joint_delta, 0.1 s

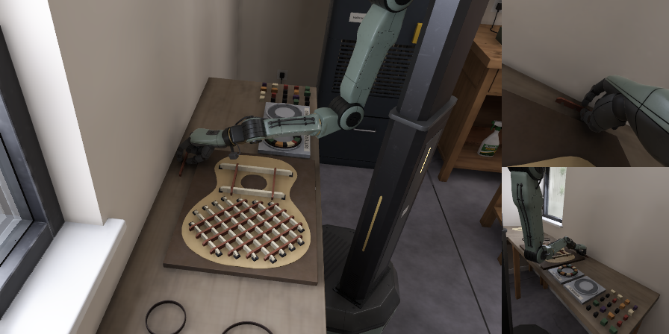R joints -63 3 92 -43 -48 56, 434 480 10, 34 24 -91, 83 37 41, 0, tips 24 64 141, 29 94 150, 7 48 77, -13 45 71. Torso joints 723. Base. Camera -423 1206 865, 50 -61 -61, -75 -66 5

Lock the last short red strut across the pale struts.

R499498499495502504500t499499501i500500500m500501500r500500500 B500500500
